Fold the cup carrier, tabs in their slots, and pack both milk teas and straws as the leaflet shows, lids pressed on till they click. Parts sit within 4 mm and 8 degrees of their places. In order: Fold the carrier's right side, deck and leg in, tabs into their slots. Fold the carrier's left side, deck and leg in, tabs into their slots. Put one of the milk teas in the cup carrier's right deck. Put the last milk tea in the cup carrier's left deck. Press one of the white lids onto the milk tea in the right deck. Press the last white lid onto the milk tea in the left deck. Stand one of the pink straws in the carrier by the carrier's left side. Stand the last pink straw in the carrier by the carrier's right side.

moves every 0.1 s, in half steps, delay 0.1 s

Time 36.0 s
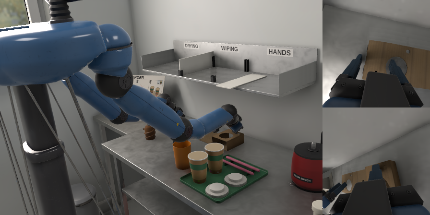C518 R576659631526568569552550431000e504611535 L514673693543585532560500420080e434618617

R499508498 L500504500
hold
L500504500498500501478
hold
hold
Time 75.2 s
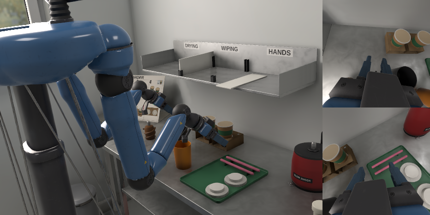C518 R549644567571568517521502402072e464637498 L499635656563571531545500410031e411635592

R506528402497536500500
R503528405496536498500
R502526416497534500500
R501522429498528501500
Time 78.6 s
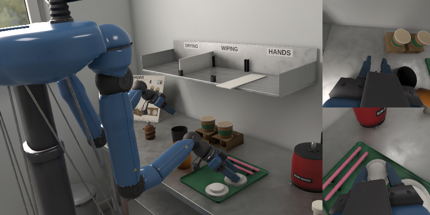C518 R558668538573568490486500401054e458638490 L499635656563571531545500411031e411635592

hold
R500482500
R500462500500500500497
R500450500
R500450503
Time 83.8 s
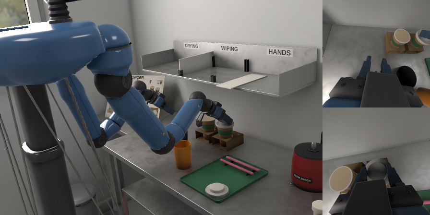C518 R564642625560566544559500419056e486621534 L498635656563571532545500411031e411635592

hold
R502532499
R502538499
R502542499
R503544500
R503546500
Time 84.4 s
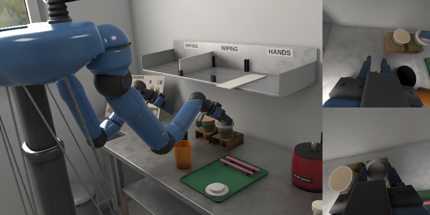C518 R564642625561565545559500419056e486621534 L498634656563570532545500411031e411635592

R503548500
R503550500
R503552500
R503554500
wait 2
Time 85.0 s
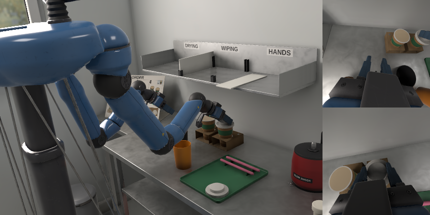C518 R564642625561565545559500420056e486621533 L498634656563570532545500411031e411635592

hold
R503554500493500508512
hold
hold
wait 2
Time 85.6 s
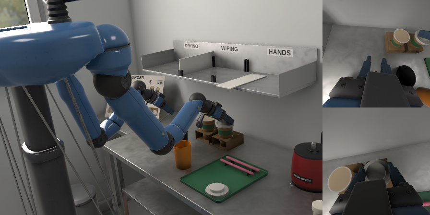C518 R564642625562564545559499420067e486621533 L498634656563570532545500410031e411635592

hold
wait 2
R500536503 L503506508
R500518503 L499506506
R500500500494502509500 L494506505
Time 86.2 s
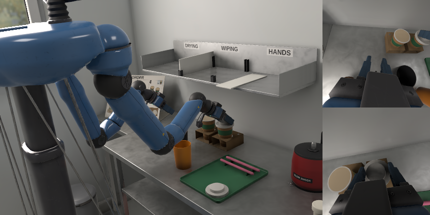C518 R564642625561566544559499420068e486621534 L497635656563571532545500411031e410635592

R496484488498506507500 L488502504
R487482457500514503500 L482498503
R473490425498520501504 L479498498
R466502405498526504500 L476498498
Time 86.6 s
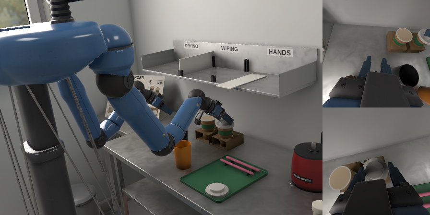C518 R561640616562569538552500414068e484624530 L494635657563571532545500411031e408635591

R468506399498530504500 L476500501
R468508399497532502500 L475502504
R466508398497532502500 L472502503
R464508397498532504500 L470502503
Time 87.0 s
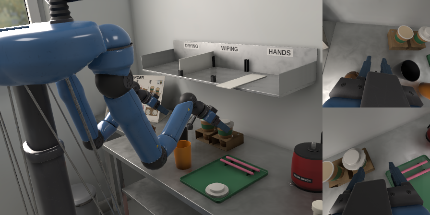C518 R554641594567571522531500405072e476631519 L488635658563571532545500411031e406636589

R465508394498532504500 L468500501
R465510394497532502500 L468498501
R465512394497532502500 L470500500
R463514395498532501500 L471502502
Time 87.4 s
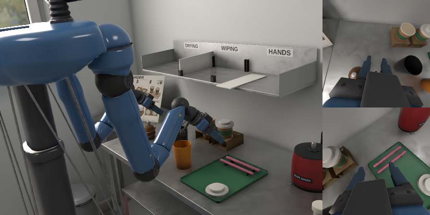C518 R546643571569572505508499400072e468635507 L482635658563571531545500410031e402637587

R463516395497532500500 L474502502
R464518397496532498500 L477500503
R464518397496532498500 L478500501
R464522397496532498500 L481500502
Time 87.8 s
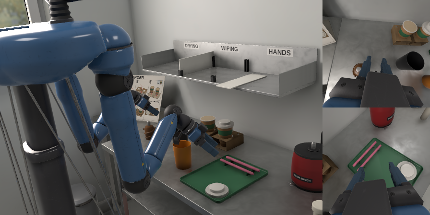C518 R538646549569572488484498401072e460638494 L476635658563571531545500410031e400637585

R463524398495532496500 L484500502
R467520410496530498500 L486500501
R473516428499524498500 L487500500
R481512449497516500500 L491500502
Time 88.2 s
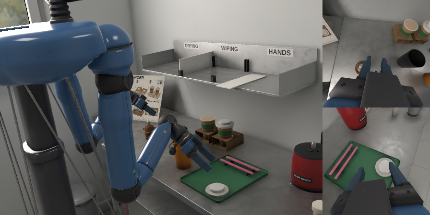C518 R531651529566570472464497407072e453637482 L473635658563571532545500411031e399637584

R488508471497508500500 L494500502
R496504488 L496502501
R498502497500502500500
L500500500
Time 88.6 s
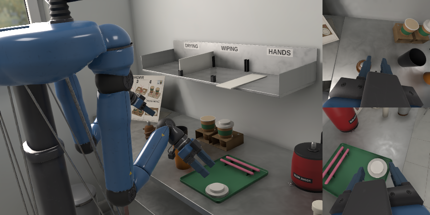C518 R529652525565570469460496408072e451637479 L472635659563571531545500410031e399637584

R500500500
R502502499
R508516497502500499500
R514534495502500496500
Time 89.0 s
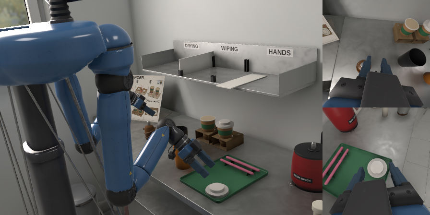C518 R530653525565570469460497408072e451637479 L472635659563571532545500411031e399637584

R520546493502500496500
R523552490504498495500
R521546492
R517536492502500499497
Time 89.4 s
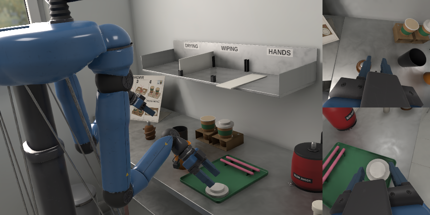C518 R535664523567568471460499408072e448636477 L472635659563571532545500411031e399637584

R511524494
R506514498
R502508499
R502504499
